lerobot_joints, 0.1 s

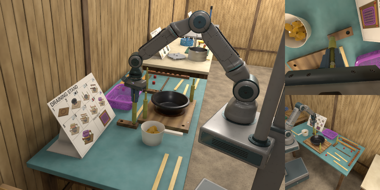R joints -17 37 12 95 -9 48 117, 553 229 177, 0 0 -100, 100 9 0, 11. Torso joints 533. Base. Camera -190 1154 771, 54 -72 -43, -79 -61 4
{"j1.pos": -16.5, "j2.pos": 37.1, "j3.pos": 11.6, "j4.pos": 95.3, "j5.pos": -9.2, "j6.pos": 48.4, "j7.pos": 116.8, "grip.pos": 10, "t1.pos": 532.7, "forward.pos": 0.0, "left.pos": 0.0, "turn_left.pos": 0.0}

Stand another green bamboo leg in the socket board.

{"j1.pos": -17.3, "j2.pos": 32.3, "j3.pos": 12.7, "j4.pos": 96.8, "j5.pos": -8.5, "j6.pos": 51.8, "j7.pos": 117.4, "grip.pos": 0, "t1.pos": 532.7, "forward.pos": 0.0, "left.pos": 0.0, "turn_left.pos": 0.0}
